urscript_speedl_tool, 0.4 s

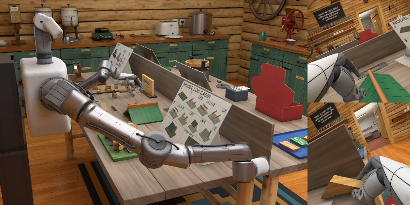R 421 706 1294, -6 47 88, 99 -10 12, 14, tips 15 29 134, 16 70 135, 7 49 67, -11 46 60. L -96 582 1910, 40 91 -9, -85 33 -40, 20, tips 14 -25 134, 17 -76 135, 7 -47 80, -11 -44 71. Base. Camera 729, 0 32 95, 100 0 0

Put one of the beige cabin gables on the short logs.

speedl(in_tool([0.066, 0.003, -0.021, 0.06, -0.23, -0.02]), a=5) # right
rq_move(202) # right
set_thumb([-0.003, -0.014, 0.001]) # right
set_index([0.000, 0.013, 0.000]) # right
set_middle([0.000, -0.003, 0.022]) # right
set_ring([0.000, -0.003, 0.014]) # right
speedl(in_tool([0.000, 0.000, 0.000, 0.00, 0.00, 0.00]), a=5) # left
rq_move(206) # left
set_thumb([0.000, 0.000, 0.000]) # left
set_index([0.000, 0.000, 0.000]) # left
set_middle([0.000, 0.000, 0.000]) # left
set_ring([0.000, 0.000, 0.000]) # left
set_base([0.000, 0.000, 0.000])
